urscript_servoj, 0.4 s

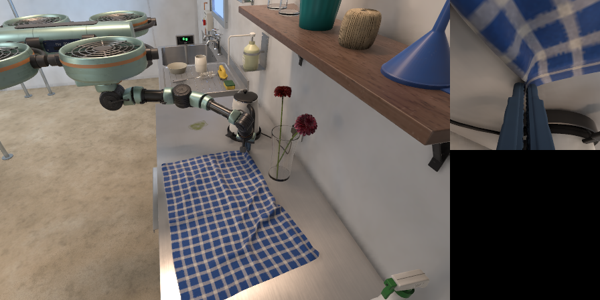R joints 6 91 107 42 103 89 71, 635 -156 16, 23 41 -88, -86 50 1, 3. Torso joints 559. Camera 310 -1120 784, 17 77 -61, 98 -22 -1
servoj([0.1032, 1.5909, 1.8589, 0.7367, 1.8041, 1.5588, 1.2399])
rq_move(246)
set_torso([0.559])

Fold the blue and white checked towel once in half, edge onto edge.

servoj([0.0907, 1.6548, 1.8101, 0.7981, 1.7476, 1.6633, 1.0569])
rq_move(241)
